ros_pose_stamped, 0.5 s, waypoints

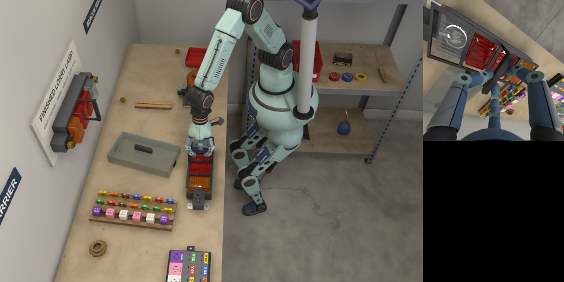R 370 316 141, 5 14 -99, 26 95 15, 28, tips 0 -8 146, 23 17 147, -23 18 147. Base. Camera 539 1276 1323, -14 -64 -76, -98 22 0
pose: {position: {x: 0.3704, y: 0.3158, z: 0.1408}, orientation: {x: 0.134, y: 0.988, z: 0.073, w: 0.013}}
gripper: {position: 0.0277}
thumb: {thumb_x: 0.0000, thumb_y: -0.0084, thumb_z: 0.1456}
index: {index_x: 0.0229, index_y: 0.0174, index_z: 0.1468}
middle: {middle_x: -0.0225, middle_y: 0.0175, middle_z: 0.1474}
base: {forward: 0.0000, left: 0.0000, turn_left: 0.000}

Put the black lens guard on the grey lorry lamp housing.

pose: {position: {x: 0.3684, y: 0.3163, z: 0.1088}, orientation: {x: 0.134, y: 0.988, z: 0.075, w: 0.013}}
gripper: {position: 0.0128}
thumb: {thumb_x: 0.0000, thumb_y: -0.0009, thumb_z: 0.1416}
index: {index_x: 0.0227, index_y: 0.0131, index_z: 0.1462}
middle: {middle_x: -0.0226, middle_y: 0.0128, middle_z: 0.1460}
base: {forward: 0.0000, left: -0.0005, turn_left: 0.000}
